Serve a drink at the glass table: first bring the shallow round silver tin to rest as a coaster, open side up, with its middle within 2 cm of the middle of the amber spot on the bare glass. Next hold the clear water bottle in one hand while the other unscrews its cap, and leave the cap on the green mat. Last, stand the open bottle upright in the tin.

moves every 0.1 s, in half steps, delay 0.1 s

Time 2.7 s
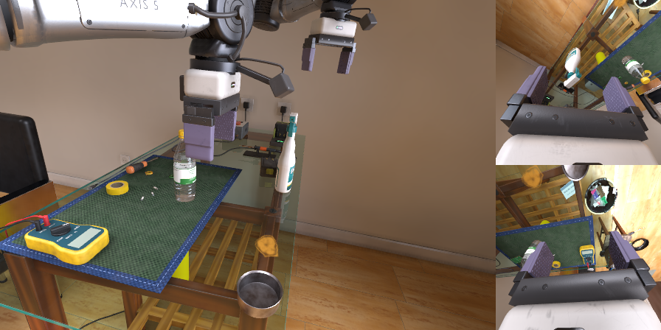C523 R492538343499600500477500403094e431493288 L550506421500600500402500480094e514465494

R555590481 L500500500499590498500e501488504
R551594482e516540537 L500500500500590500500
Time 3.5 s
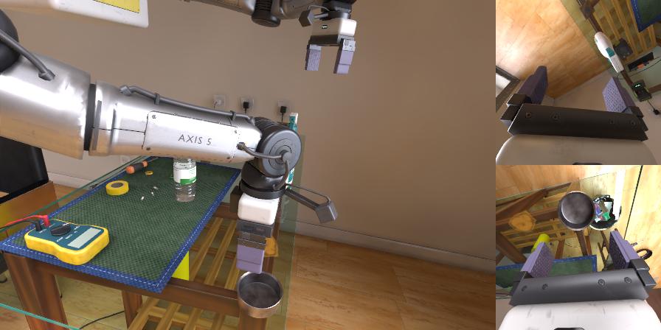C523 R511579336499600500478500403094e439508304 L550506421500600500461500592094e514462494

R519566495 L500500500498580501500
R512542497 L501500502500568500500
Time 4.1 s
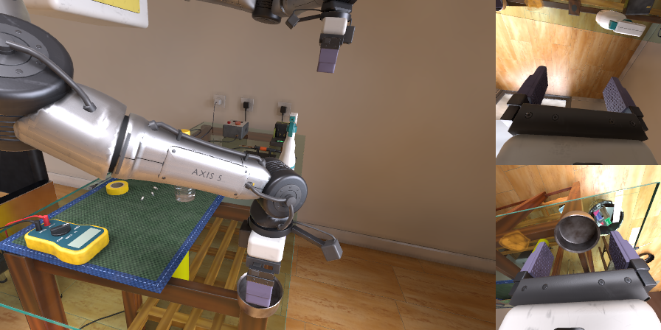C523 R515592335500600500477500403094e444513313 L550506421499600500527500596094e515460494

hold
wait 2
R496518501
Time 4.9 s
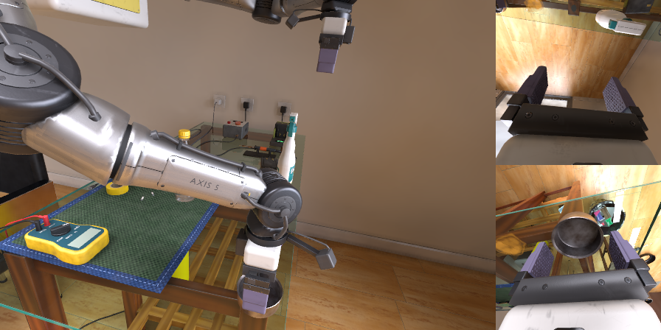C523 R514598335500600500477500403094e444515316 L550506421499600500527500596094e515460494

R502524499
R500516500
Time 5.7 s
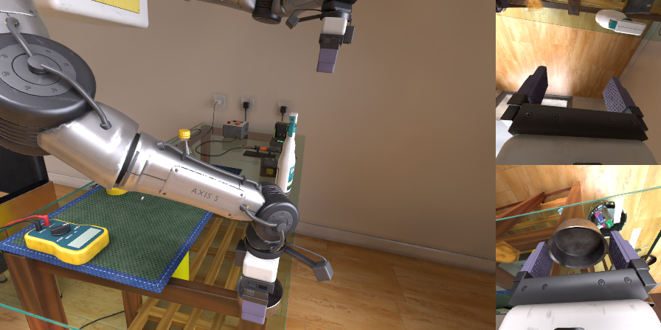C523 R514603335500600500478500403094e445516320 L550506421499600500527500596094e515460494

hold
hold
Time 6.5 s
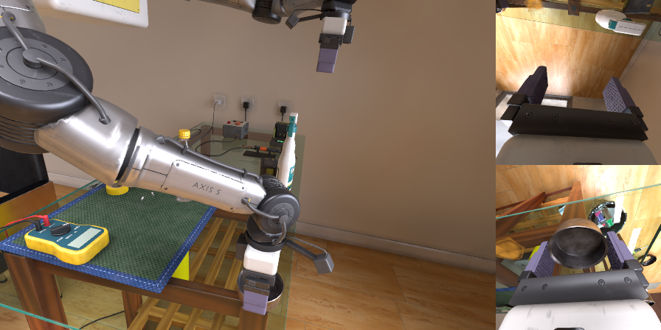C523 R515599337500600500478500403085e445515318 L550506421499600500527500596094e515460494

R522498606
R522500606
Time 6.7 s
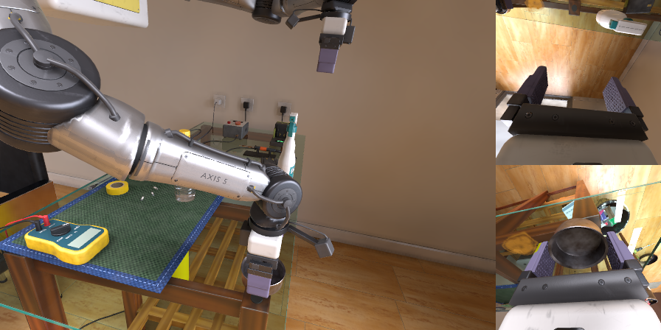C523 R516598346500600500477500403085e447516321 L550506421499600500527500596094e515460494

R521500602
R519502592
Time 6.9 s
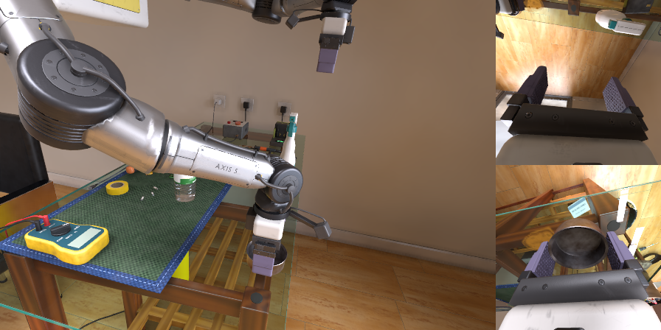C523 R519598358500600500477500403085e451517328 L550506421499600500527500596094e515460494

R514514569
R509524541
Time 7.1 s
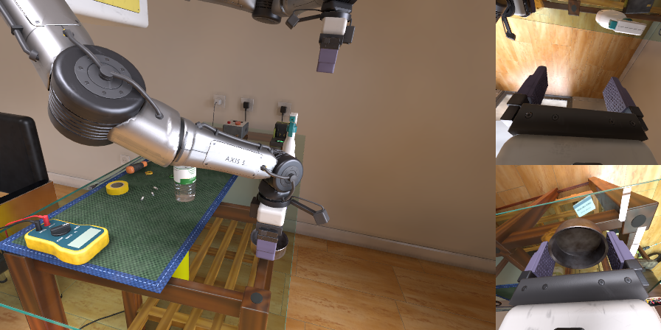C523 R521598368500600500478500403085e454518336 L550506421499600500527500596094e515460494

R503524518
R502518506
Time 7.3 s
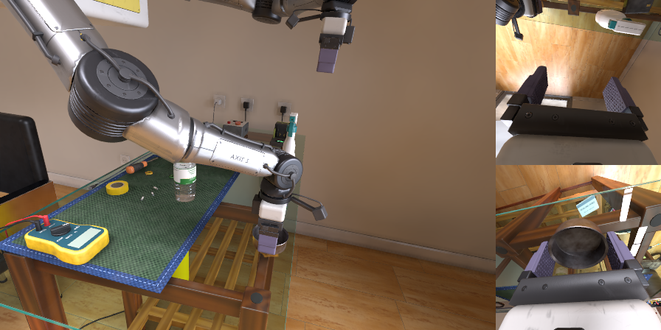C523 R522601373500600500477500403085e455519341 L550506421499600500527500596094e515460494

R500510500
hold
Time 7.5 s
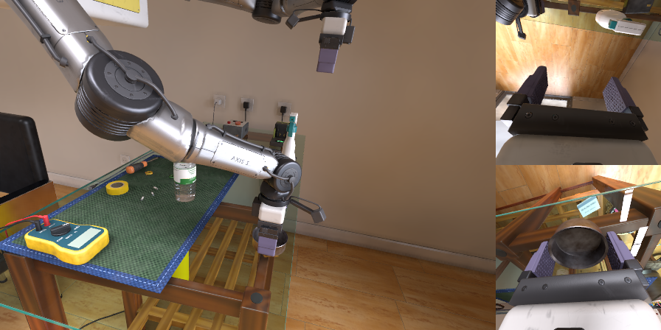C523 R522603374500600500477500403085e456519344 L550506421499600500527500596094e515460494

hold
R500500500500500500510
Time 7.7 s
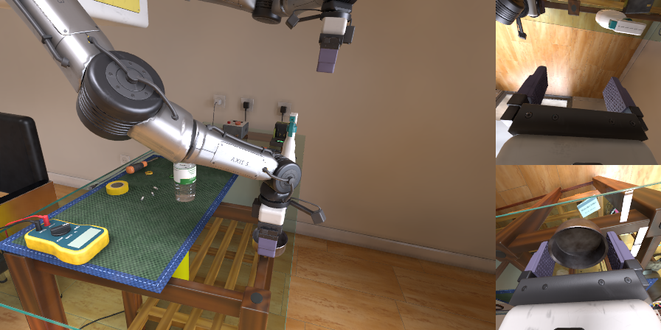C523 R522603374500600500477500403085e456519344 L550506421499600500527500596094e515460494

hold
hold
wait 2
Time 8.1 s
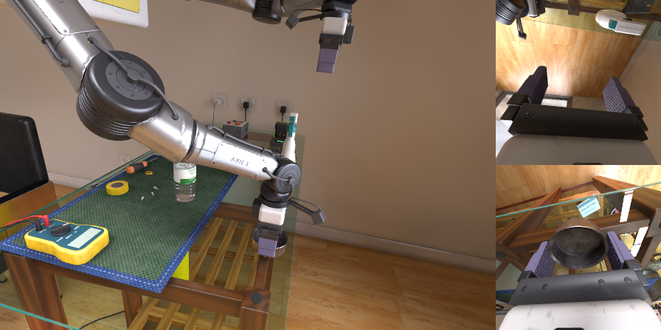C523 R522603374500600500477500403085e456519344 L550506421499600500527500596094e515460494

hold
hold
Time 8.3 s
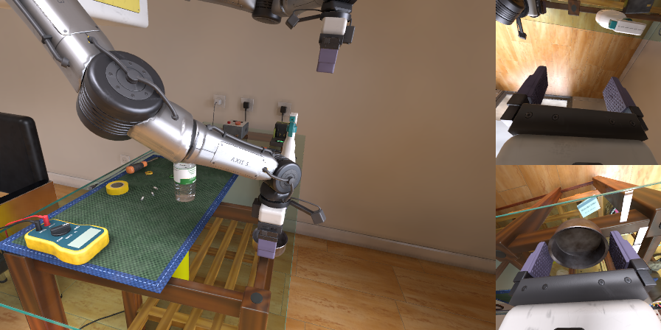C523 R522603374500600500477500403094e456519344 L550506421499600500527500596094e515460494

hold
R499484498e502492483 L482502501500506500500
R500464500e500490469 L461506500500514500500
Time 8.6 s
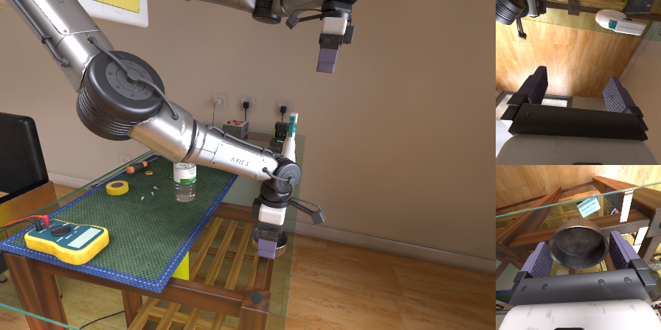C523 R522603374500600500477500403094e456519344 L550506421499600500527500596094e515460494

R499444498499498498500e494490456 L438510502500520500500
R494432502501496496500 L420512503500526500500
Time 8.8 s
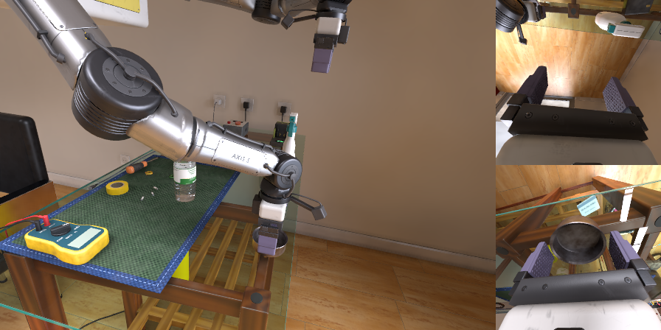C523 R522599374500600500477500403094e456518341 L546507421499600500532500595094e514460496

R473440509503492487500 L407514502500530500500
R451456517504486478500 L401516502500532500460
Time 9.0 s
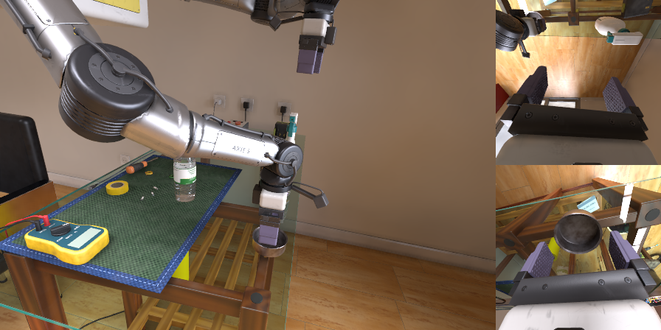C523 R522592374502600500479501402094e455517335 L538508421500600500541500591094e513462499

R431474521505482474500 L400516504500532500460
R426484524507480473500 L400516504501532502460
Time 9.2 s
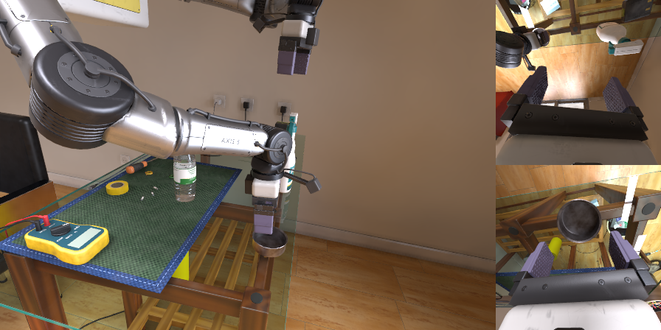C523 R517587375510599502484503401094e449518327 L527509421500600500551500586094e513463502

R424488527507480473500 L399516502501532502460
R424490527507482473500e435510458 L399516502500534500466e498510499
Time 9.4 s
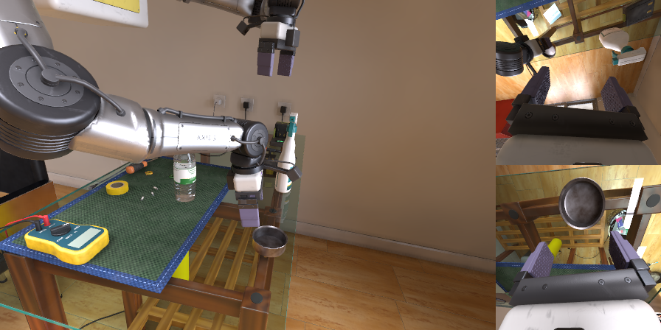C523 R509584378520598505492507401094e442519321 L516511422500600500561500579082e512465503

R424490527505482474500e436508463 L399516502500534500500e500510494
R424488527505482474500e433508468 L402520504501532502500e500516485
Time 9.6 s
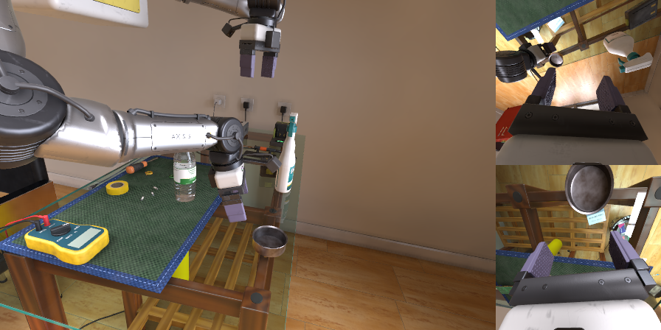C523 R500583380529595510500510401094e434521316 L505513422501600500571500571064e512466503

R424486527507482473500e431508473 L404526503501532502500
R424486527507482471500e431508475 L405534503500532500500
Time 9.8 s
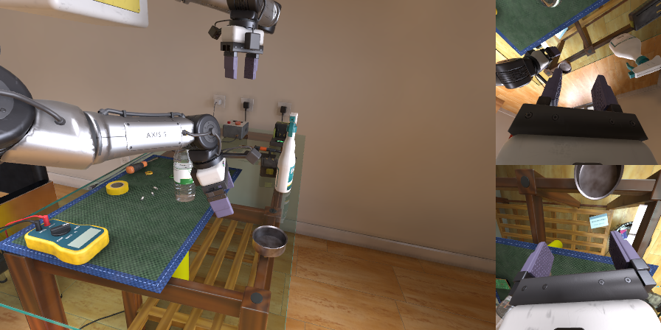C523 R492582383538591514507512401094e427521313 L495515422500600500579500561048e512468502

R424486527505482472500 L411544501500532500500
R424486527505480474500 L416554502501532502500
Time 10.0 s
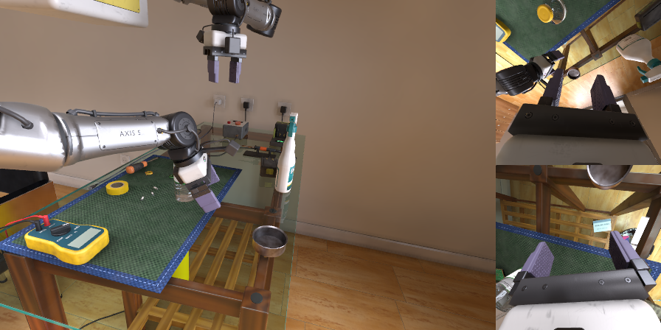C523 R484580386546587519516513402094e420522310 L484519422501600500586499551048e512471499

R424486527505480474500 L422562502501532502500
R424486525505482474500 L430568502500532500500
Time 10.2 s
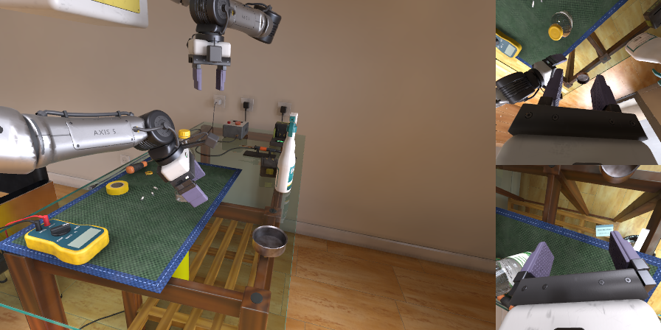C523 R475578389553581524524513404094e412523308 L475525422500600500592500540048e511476495

R422486527507482473500 L440568502500530500500
R424486527507482471500e428496495 L451562501500526500500
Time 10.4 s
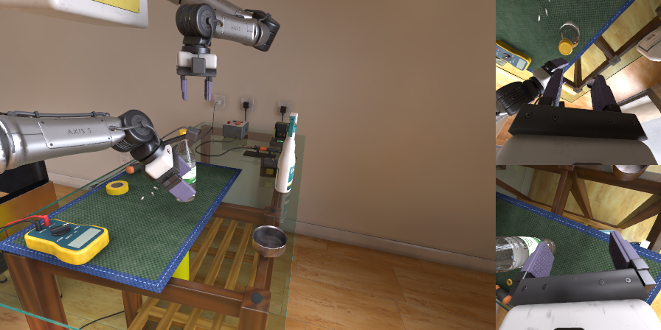C523 R467577391559575530532512406094e404523307 L467532422500600500596499529048e510482492

R424486527505482472500e431494496 L465548501500518500500
R424486527505482474500e428494501 L478532502500512500500
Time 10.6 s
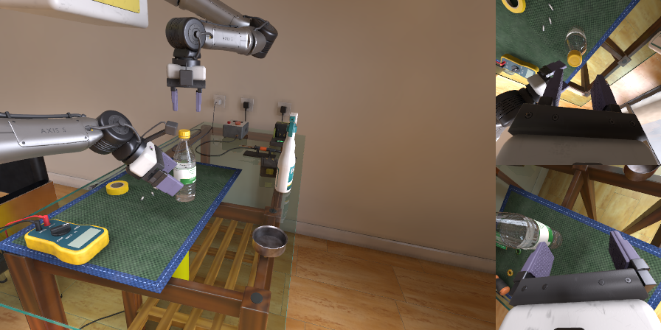C523 R458575394565567536540511409094e396523306 L461539423501600500598499519048e508487489

R425490529507482473500e427496505 L490516501
R428494532507482473500e431498512
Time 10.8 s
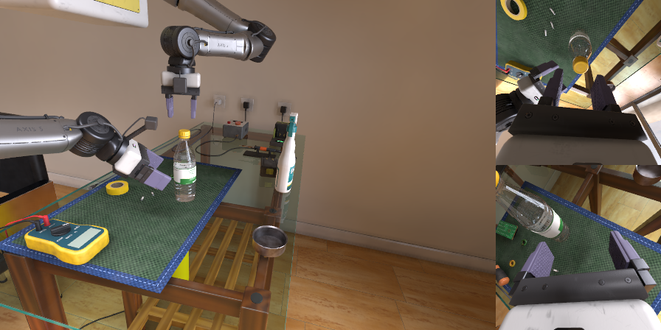C523 R450573397568560542547508412094e388522306 L459543423501600500599499514048e507489488

R441506536506484476500e444504521
R460516536504486478500 L501498502
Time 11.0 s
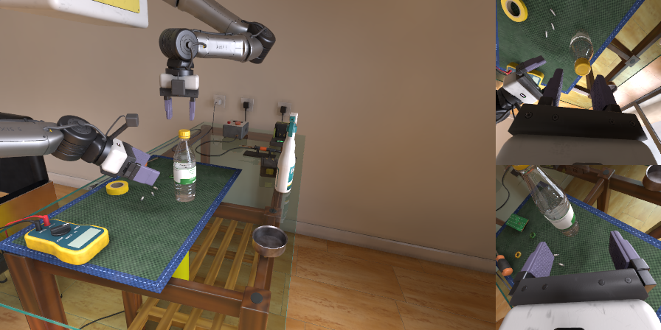C523 R442573401571552548553506416094e380522307 L458544422501600500599499513048e507490487

R485520529504490482500
R502520516501494489500
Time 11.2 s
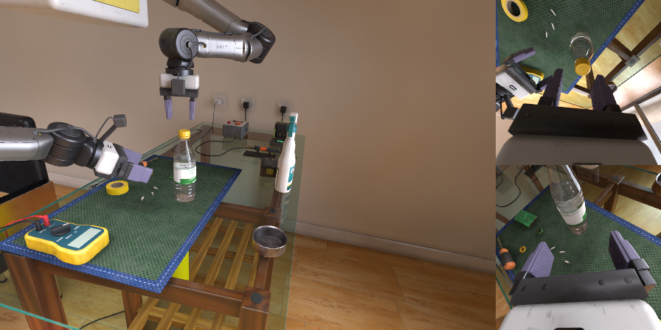C523 R437574405572545553558502419094e376523310 L458543423500600500599499514048e507490487

R508512506
R504502501499498498500
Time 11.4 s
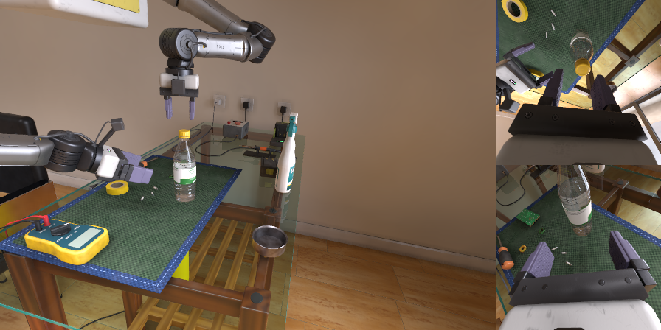C523 R437577407573541555560500420094e375524312 L458543423500600500599499514048e507490488

hold
hold
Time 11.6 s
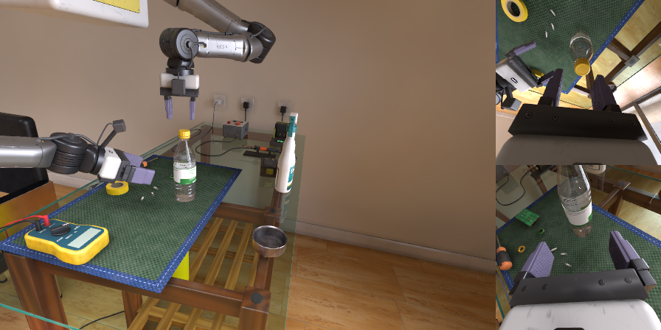C523 R437577407573541555561500421094e375525312 L458543423501600500599499514048e507490488

R515506508500500500488 L504508499500500500496
R532512518 L508516500
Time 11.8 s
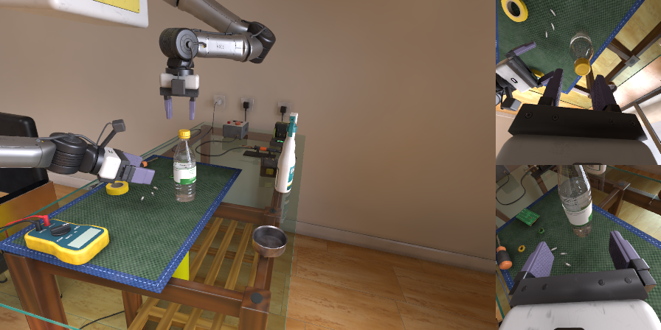C523 R437577407572541556561500421094e375525312 L458543423501600500599499514048e507490488

R550516532 L511524501
R563522541 L511530501
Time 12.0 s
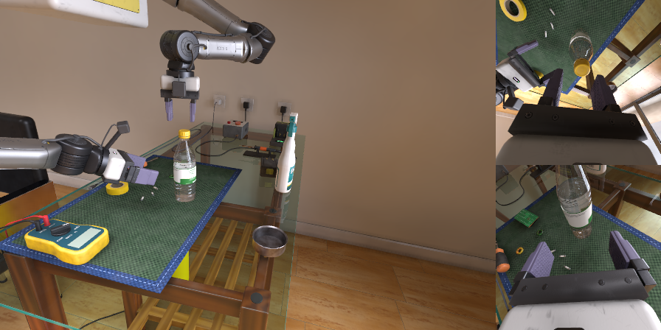C523 R441578409573541556561500421094e377527314 L459545422500600500599500513048e507490488

R570522545 L507530502
R569520548e562530545 L504524501
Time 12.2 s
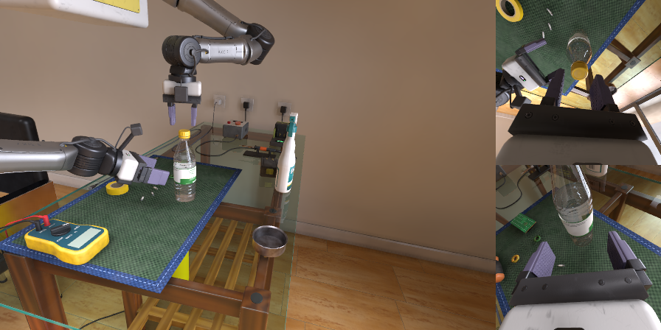C523 R447581413573540556561500421084e382530319 L460548423500600500599500514044e506491489

R557516541 L500520500
R543512530 L500516500
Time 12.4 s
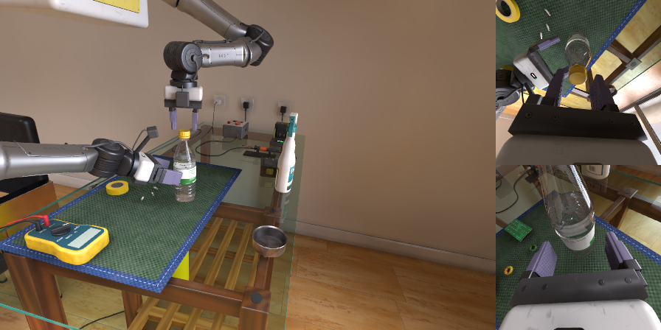C523 R455583419573540556561500421082e388534324 L461551423501600500599499514044e506492489

R527508522 L499514498
R519506516 L500512500
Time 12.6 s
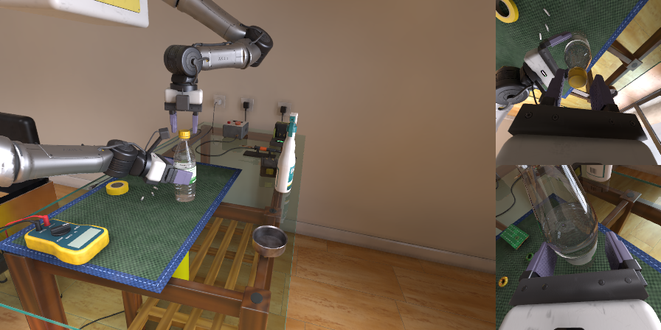C523 R460584422573540556561500421082e392536328 L461553423501600500599499514044e505493490

R510504508
L500502500
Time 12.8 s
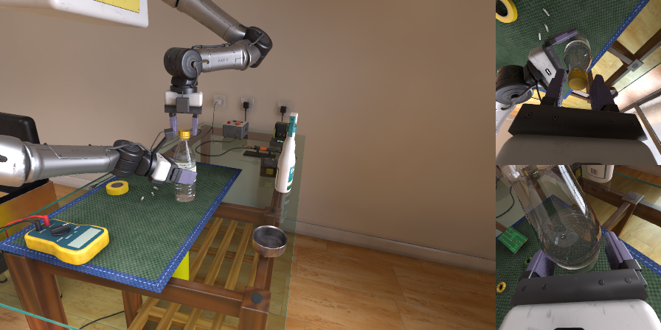C523 R462585424573541556561500421082e394537330 L461554423501600500599499514044e505493490

hold
R500498500500500500473 L499500498500500500460
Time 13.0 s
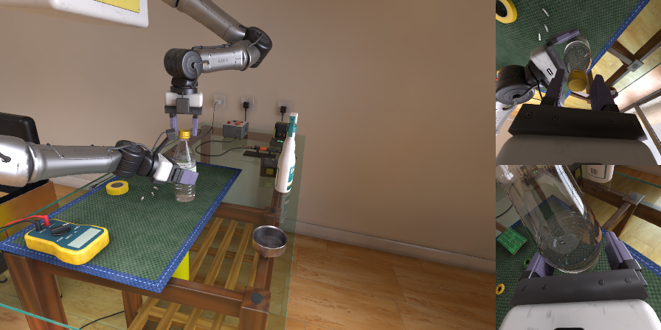C523 R463585424572541556561500421082e395537331 L461555423501600500599499514044e505493490

L500500500500500500460
R500500500 L500500500500500500460
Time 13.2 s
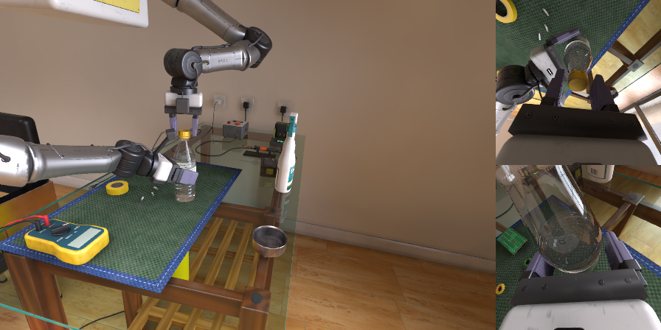C523 R463585424572541556561500421082e395537330 L461555423501600500599499514044e505493490

hold
hold
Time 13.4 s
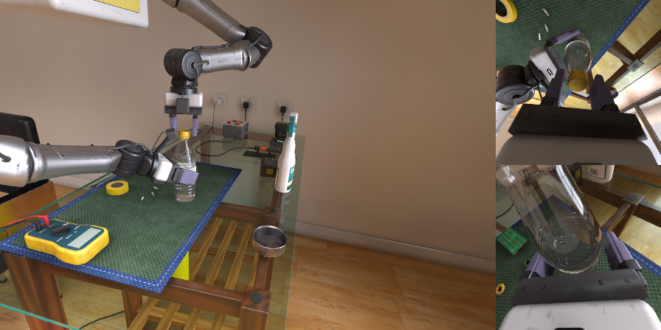C523 R463585424572541556561500421078e395537330 L461555423501600500599499514040e505493490

L500500500500500500465
hold
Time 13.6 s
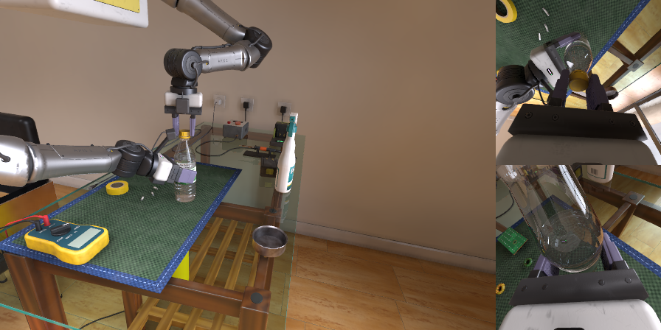C523 R462585424572541556561500421062e395537331 L461555423501600500599499514031e505493490

hold
hold
